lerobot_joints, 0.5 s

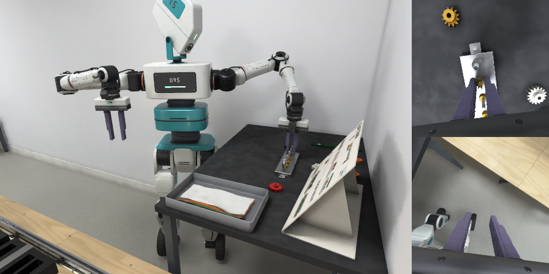R joints 94 51 -80 120 98 -100 67, 382 -204 183, 0 -1 -100, 4 -100 1, 40. L joints 61 123 -91 119 -88 60 -26, 175 554 36, 0 0 -100, 36 93 0, 17. Torso joints 394. Base. Camera 1315 287 538, -93 -12 -35, -11 99 -3
{"right_j1.pos": 94.1, "right_j2.pos": 51.3, "right_j3.pos": -80.3, "right_j4.pos": 119.6, "right_j5.pos": 98.4, "right_j6.pos": -100.2, "right_j7.pos": 66.9, "right_grip.pos": 31, "left_j1.pos": 60.9, "left_j2.pos": 123.1, "left_j3.pos": -90.7, "left_j4.pos": 118.8, "left_j5.pos": -88.0, "left_j6.pos": 60.4, "left_j7.pos": -26.0, "left_grip.pos": 13, "t1.pos": 393.7, "forward.pos": 0.0, "left.pos": 0.0, "turn_left.pos": 0.0}

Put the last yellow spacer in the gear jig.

{"right_j1.pos": 94.1, "right_j2.pos": 51.3, "right_j3.pos": -80.3, "right_j4.pos": 119.6, "right_j5.pos": 98.4, "right_j6.pos": -100.3, "right_j7.pos": 67.0, "right_grip.pos": 31, "left_j1.pos": 60.5, "left_j2.pos": 122.3, "left_j3.pos": -92.0, "left_j4.pos": 118.5, "left_j5.pos": -88.9, "left_j6.pos": 58.8, "left_j7.pos": -25.3, "left_grip.pos": 25, "t1.pos": 393.6, "forward.pos": 0.0, "left.pos": 0.0, "turn_left.pos": 0.0}
